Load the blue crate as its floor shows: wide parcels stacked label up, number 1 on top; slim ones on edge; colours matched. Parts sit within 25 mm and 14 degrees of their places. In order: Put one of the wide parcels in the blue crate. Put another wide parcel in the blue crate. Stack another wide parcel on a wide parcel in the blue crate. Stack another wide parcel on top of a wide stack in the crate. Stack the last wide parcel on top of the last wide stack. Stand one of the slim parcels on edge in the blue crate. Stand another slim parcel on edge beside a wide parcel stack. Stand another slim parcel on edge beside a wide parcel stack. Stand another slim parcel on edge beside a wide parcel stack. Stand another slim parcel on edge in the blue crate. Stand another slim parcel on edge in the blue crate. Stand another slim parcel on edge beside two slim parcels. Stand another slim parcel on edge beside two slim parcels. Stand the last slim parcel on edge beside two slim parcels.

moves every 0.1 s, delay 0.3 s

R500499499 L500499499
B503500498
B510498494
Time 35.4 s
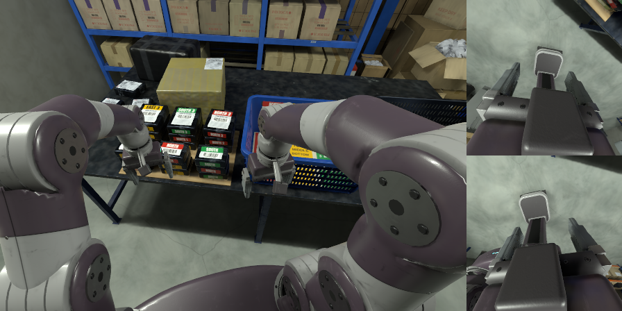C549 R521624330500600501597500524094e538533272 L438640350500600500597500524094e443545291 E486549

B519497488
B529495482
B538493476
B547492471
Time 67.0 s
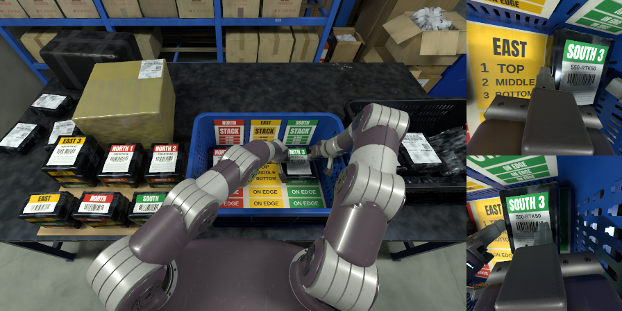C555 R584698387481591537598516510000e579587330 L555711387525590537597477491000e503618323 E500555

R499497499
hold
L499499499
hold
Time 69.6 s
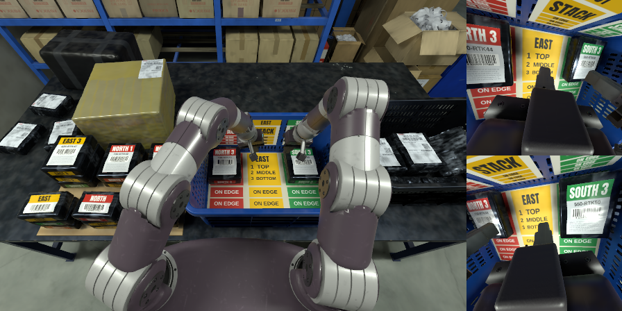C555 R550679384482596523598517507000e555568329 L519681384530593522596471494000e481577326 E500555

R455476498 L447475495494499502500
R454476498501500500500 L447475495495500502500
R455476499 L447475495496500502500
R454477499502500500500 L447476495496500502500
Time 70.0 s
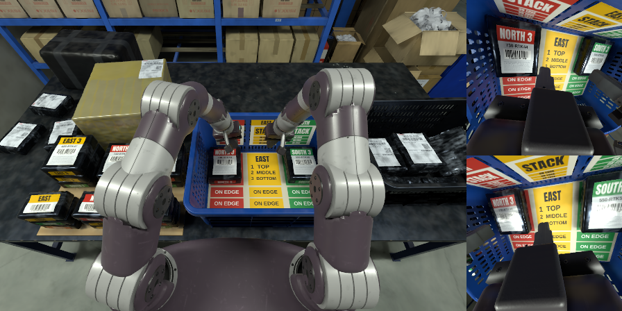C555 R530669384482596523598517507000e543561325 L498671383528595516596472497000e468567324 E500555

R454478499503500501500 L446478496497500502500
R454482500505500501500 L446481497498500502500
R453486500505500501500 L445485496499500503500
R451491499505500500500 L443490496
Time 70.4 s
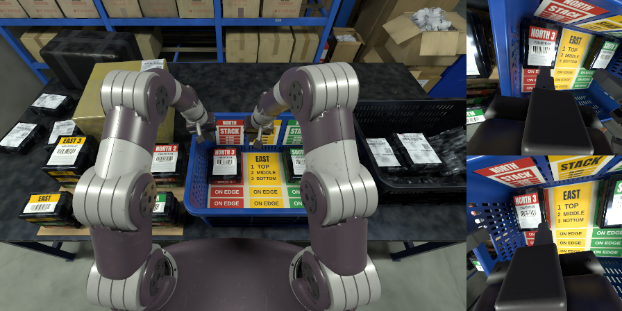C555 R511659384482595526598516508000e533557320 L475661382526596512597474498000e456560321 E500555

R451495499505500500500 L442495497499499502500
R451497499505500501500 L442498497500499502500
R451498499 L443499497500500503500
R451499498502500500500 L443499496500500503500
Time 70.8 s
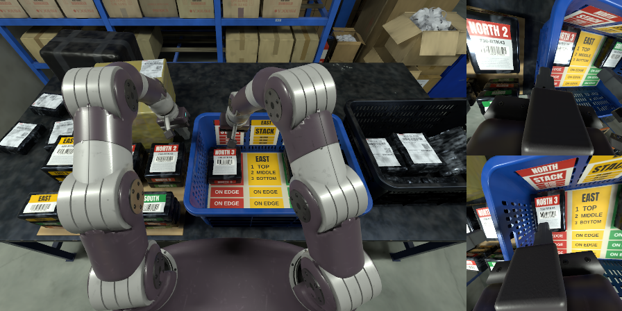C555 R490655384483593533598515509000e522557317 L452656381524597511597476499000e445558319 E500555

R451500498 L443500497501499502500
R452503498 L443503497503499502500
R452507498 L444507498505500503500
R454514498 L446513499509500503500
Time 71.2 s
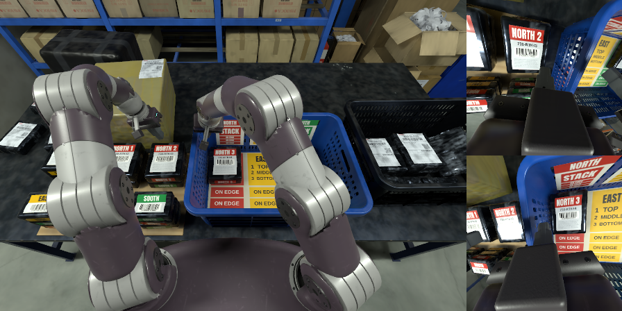C555 R469655384483592536598515509000e511563315 L428657380522597512598478499000e433560319 E500555

R455520498 L447518500513499503500
R457525498 L449523500514499502500
R461526498 L453525501513499502500
R470523498501501501500 L463522500510499502500
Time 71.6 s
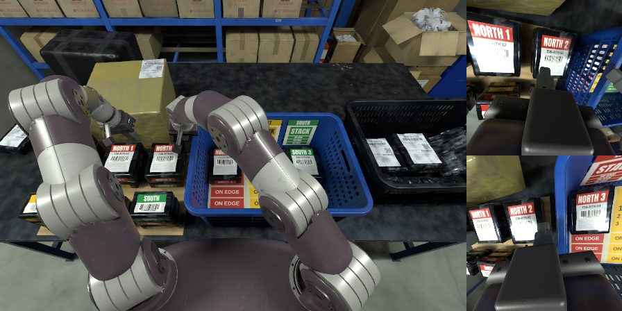C555 R448661383483592536599515509000e499576316 L404662380519595524598481497000e421566317 E500555

R479517499 L474516499506500502500
R490508499 L487507498
hold
R502499499 L501499499
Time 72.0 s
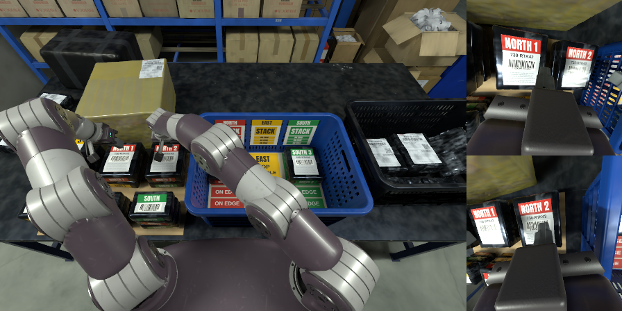C555 R435671383483592537599515508000e492593316 L389672381518591537598483495000e412574316 E500555

hold
hold
hold
R502499499
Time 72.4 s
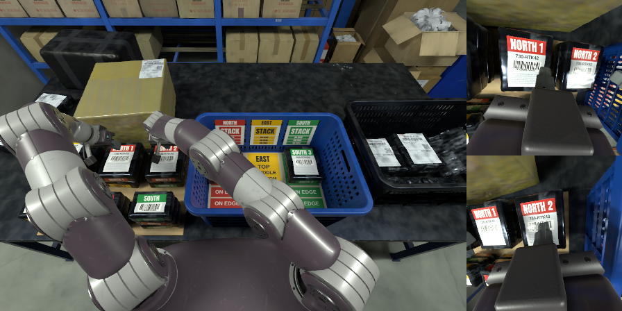C555 R433671383483591537598515508000e491594317 L387672381517591537598483495000e410575316 E500555

R503499499 L503498499
hold
hold
R502499498 L501499499
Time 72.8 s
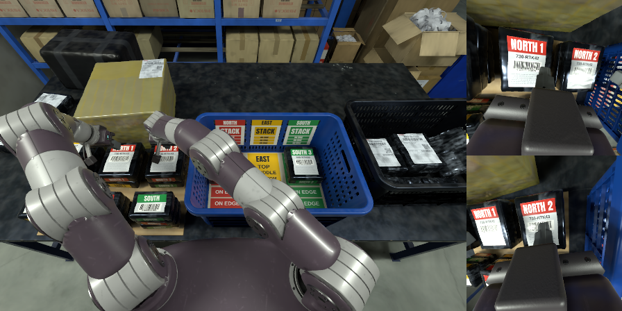C555 R434672383483591537598515508000e491594317 L387672381517591537598483495000e411575316 E500555

hold
B500502500
B500508500
B500517500
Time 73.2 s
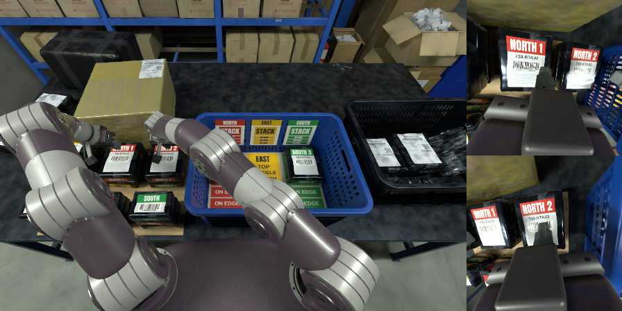C555 R434672383483591537598516508000e491594317 L387672381517591537598483495000e411575316 E500555

B500527500
B500536500
B500544500
B500551500
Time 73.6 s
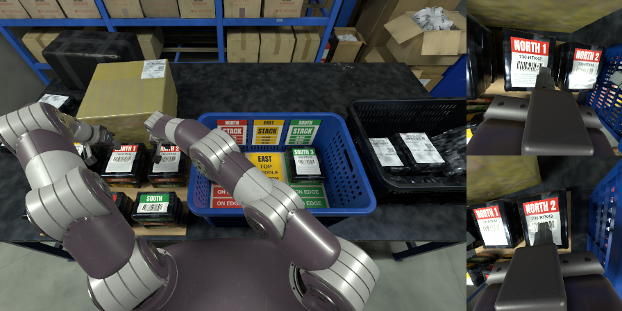C555 R433671383482591537598516508000e489594317 L386672381517591537599484495000e409575316 E500555

B500556499
B500559499
B500560500
B500560500
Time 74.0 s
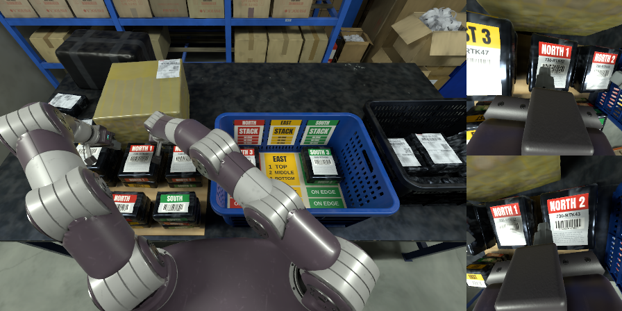C555 R433672383482591537598516508000e490594317 L387672381517591537599483495000e410575316 E500555

L502498499 B500559500
B500556500
B500552500
B500545500
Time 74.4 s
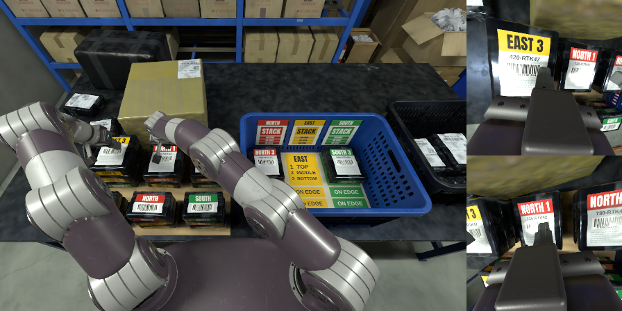C555 R434672383483591537598515508000e491594317 L388672381517591537598483495000e411575316 E500555

B500538500
B500530500
B501520500
B501510500
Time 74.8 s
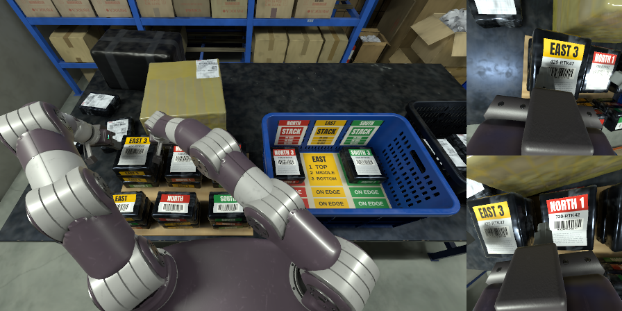C555 R435672383483591537598515508000e493594317 L388673381517591537598483495000e412575316 E500555

hold
hold
hold
hold
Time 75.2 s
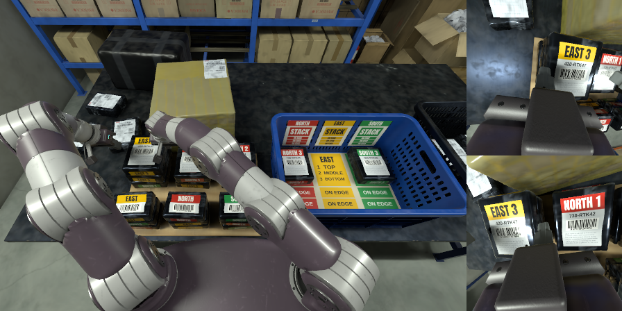C555 R435672383483591537598515508000e492593316 L388672381517591537598483495000e412575316 E500555

hold
hold
hold
hold
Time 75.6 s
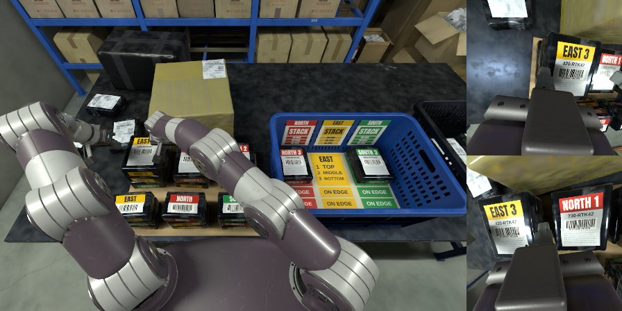C555 R434672383483591537598515508000e491594317 L387672381517591537598483495000e411575316 E500555

R496506495 L499505499
R490514492 L497513499
R490519493 L497519500
R495520496500500501500 L499520500
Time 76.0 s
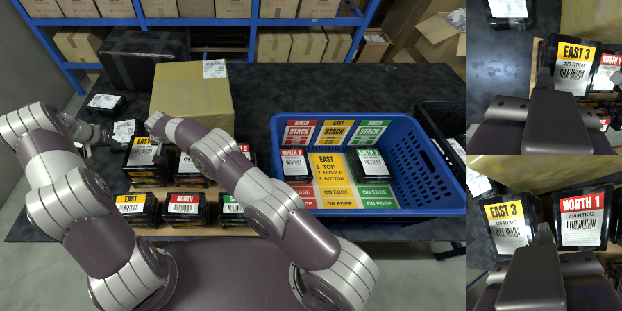C555 R433673382482591537598516508000e490595316 L387673381517591537599483495000e410576316 E500555

R498516498 L503516499500500501500
R498510499 L506510499
R496504499 L508504498
R495501498 L508500498
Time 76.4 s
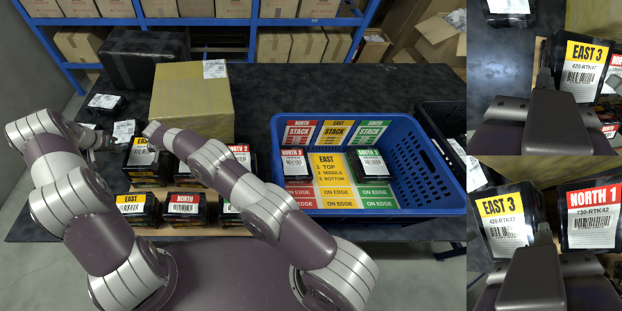C555 R430680380482591536598516508000e489602316 L387681381517591537598483495000e409581318 E500555

R496499498 L505498499
hold
hold
R499498498
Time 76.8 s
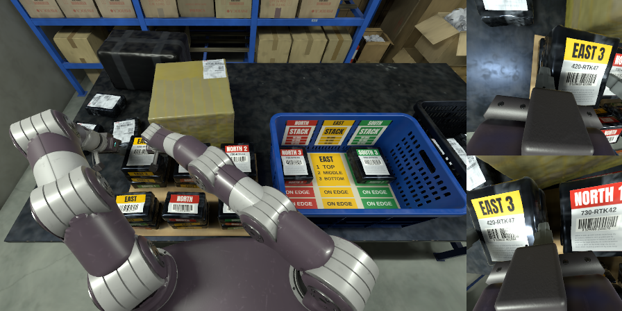C555 R428683381483591536598516508000e488609316 L388683381516591537599485495000e410582318 E500555

R499496497 L505496498
R501483494 L508484495
R506468491 L513470491
R518458489 L527462489
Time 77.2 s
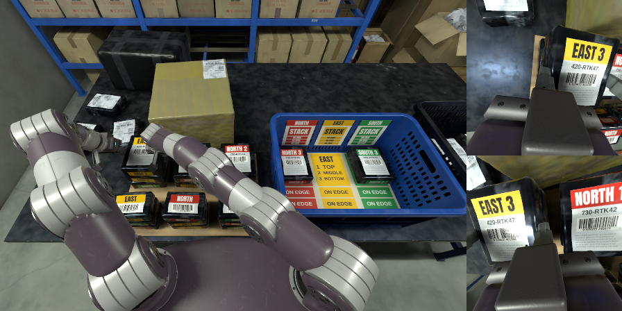C555 R428683381483592536599515508000e488609315 L388683381516592537599485496000e410581318 E500555

R532459489 L542462490
R543467492 L553471494
R550477496 L559481497
R552483498 L562488499
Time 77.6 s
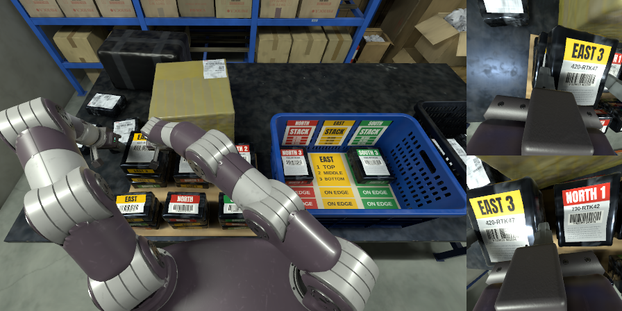C555 R437670377483591537599515508000e493585314 L397669378515592537599486496000e418568314 E500555

R552484499 L562488499
R552485498 L562488498
R552484497 L562487497
R552485498 L562487497
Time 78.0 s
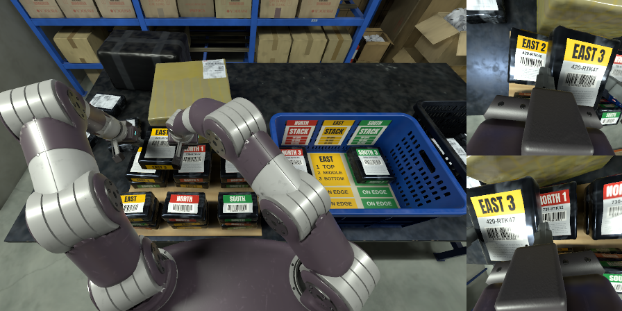C555 R459663376483591537599515508000e504567313 L419663378514592537599486496000e430558311 E500555

R552485499 L562487498
R552485499500500501500 L562488499500502497500
R552485499 L562487500
R551486498 L561487499
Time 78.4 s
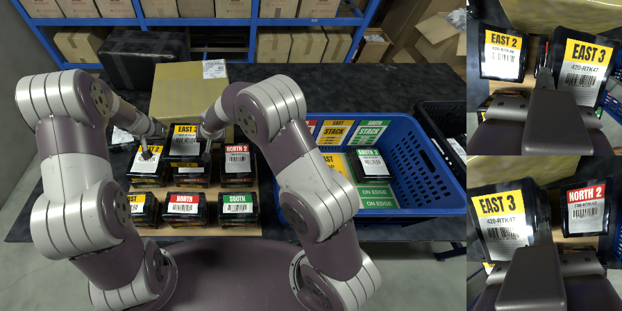C555 R482658376483591537599515508000e517557312 L442658377514592537599486496000e443552310 E500555

R551486498 L561486499
R552486498500500502500 L562486498
R552486498 L562486499
R552486498 L562486499
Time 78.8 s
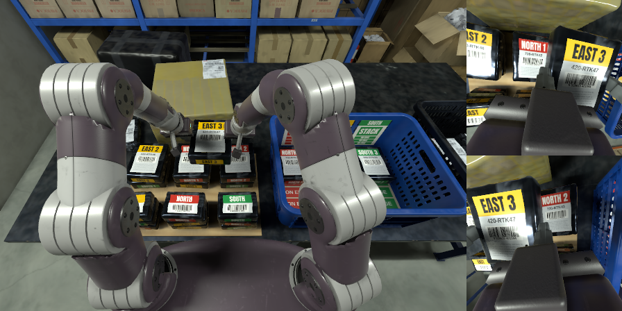C555 R505653376484591537599515507000e531549310 L466653377515592537599486495000e454549308 E500555

R552487499 L562486499
R552489499 L563488499
R552491498 L563489500
R552493498 L563491500
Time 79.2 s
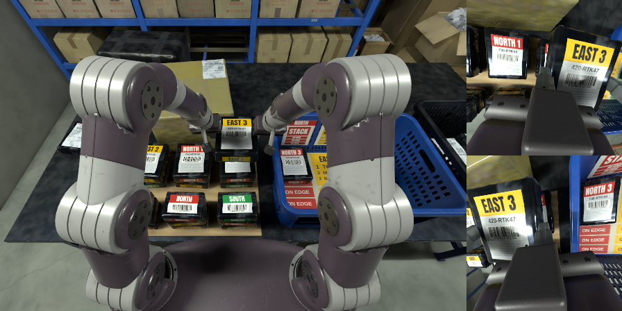C555 R529648376483591537599515507000e543545306 L489649377515592537599486495000e465547307 E500555

R552494498e526499501 L563492499e516506501
R552495498 L563494499e529513502
R551497498 L562495500e531516503
R550502498 L562500500e532520505
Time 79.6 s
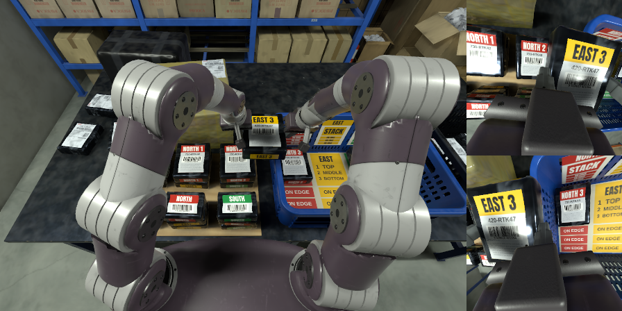C555 R553645376483591537599515507000e554545305 L513646377515592536599486495000e477550307 E500555

R549510499 L560507501501502497500e532525507
R542523501 L553520503e531532510
R534535502 L546532505e529538512
R525544503 L537541506e525541513
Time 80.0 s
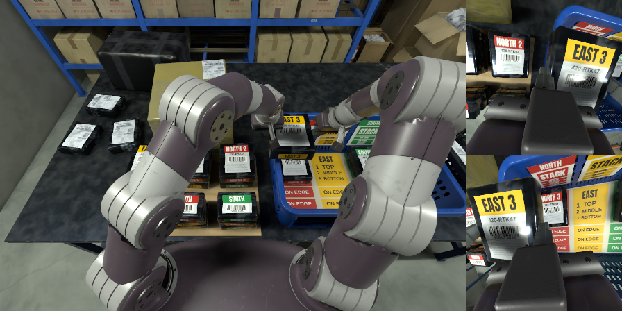C555 R576647376484591538599515507000e566548307 L536648377514592536599487495000e490559310 E500555

R517546503 L530543506e522541512
R510540502 L522536504
R505528500500500502500 L517524503
R500514498 L512510501
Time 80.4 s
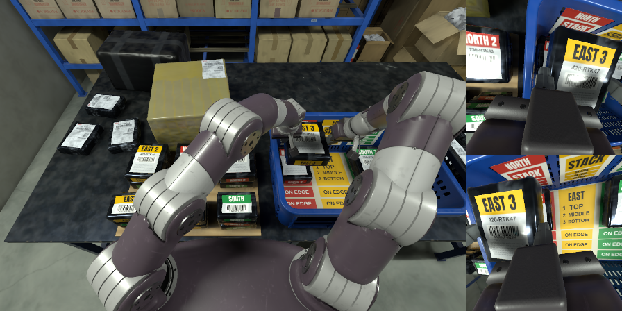C555 R590664379484591537599515507000e576561315 L550666379514592536599487495000e500576315 E500555

R495504497
L505496499
hold
hold
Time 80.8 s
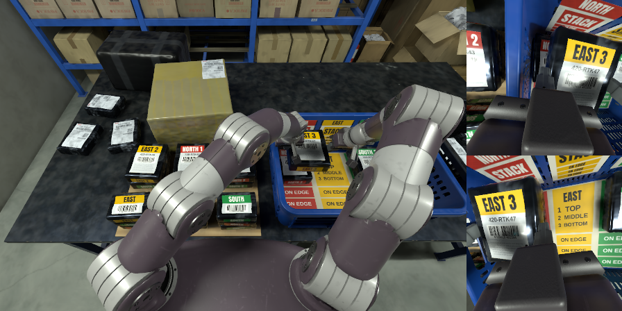C555 R594672379484591538599515506000e579567317 L553673380515592536599486494000e503583316 E500555

hold
B500499500
B500498500
R493499498499499502500 B500496500
